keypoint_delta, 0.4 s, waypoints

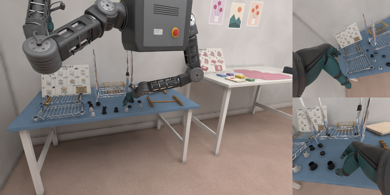R -156 459 1128, -60 79 -8, -15 -1 99, 25, tips 15 19 125, 15 74 125, 6 43 74, -10 40 66. L -502 29 913, 0 100 0, 54 0 -84, 96, tips 15 12 123, 21 -106 124, 4 -106 125, -13 -107 122. Base. Camera 529, 1 34 94, 100 -2 0

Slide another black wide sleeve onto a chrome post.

R447536504501500501501501501t500500500i500500500m500500500r500500500 L500500500
